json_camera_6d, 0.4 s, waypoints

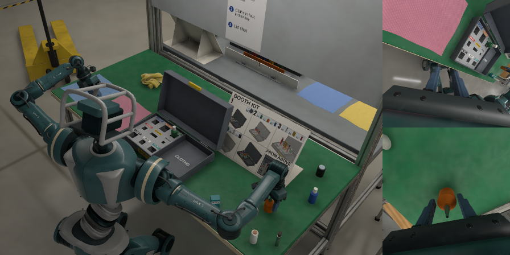R 330 318 1561, -1 76 65, -46 -58 67, 52. L -460 -140 1851, 41 82 41, 79 -9 -61, 30. Base. Camera 2094, 1 -76 -65
{"right": {"position": [0.330, 0.318, 1.561], "rotation": [-0.889, 0.291, -0.354, -0.458, -0.584, 0.670], "gripper": 0.052}, "left": {"position": [-0.460, -0.140, 1.851], "rotation": [0.459, -0.568, 0.683, 0.790, -0.091, -0.607], "gripper": 0.030}, "base": [0.000, 0.000, 0.000]}

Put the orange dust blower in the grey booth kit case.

{"right": {"position": [0.330, 0.318, 1.560], "rotation": [-0.888, 0.292, -0.354, -0.459, -0.584, 0.669], "gripper": 0.044}, "left": {"position": [-0.461, -0.140, 1.851], "rotation": [0.460, -0.573, 0.678, 0.790, -0.085, -0.608], "gripper": 0.030}, "base": [0.000, 0.000, 0.000]}
